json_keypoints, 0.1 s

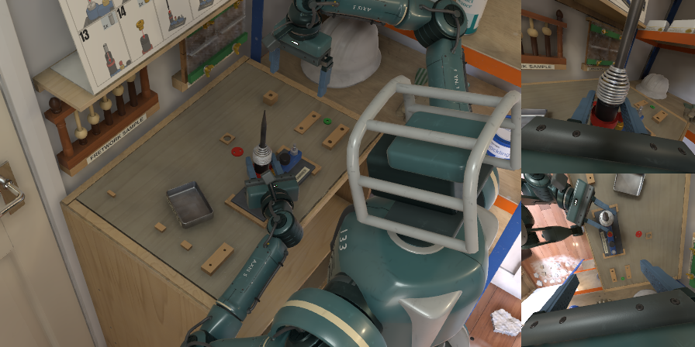R 420 -239 1226, -1 0 -100, 100 0 -1, 110. L 441 -150 1026, 77 -63 -9, -64 -77 0, 46. Base. Camera -99 639 2101, 37 -54 -76, -80 -60 4
{"right": {"points": [420.5, -238.5, 1345.9, 354.7, -238.7, 1226.3, 484.7, -238.4, 1225.4]}, "left": {"points": [348.7, -74.1, 1036.6, 420.0, -175.5, 1025.9, 461.8, -124.8, 1025.8]}, "base": [0.0, 0.0, 0.000]}

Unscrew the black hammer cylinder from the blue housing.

{"right": {"points": [420.5, -238.9, 1345.6, 354.7, -239.1, 1226.1, 484.7, -238.9, 1225.2]}, "left": {"points": [383.5, -46.9, 1036.1, 409.6, -168.1, 1026.0, 467.8, -137.8, 1025.9]}, "base": [-0.1, 0.1, 0.000]}
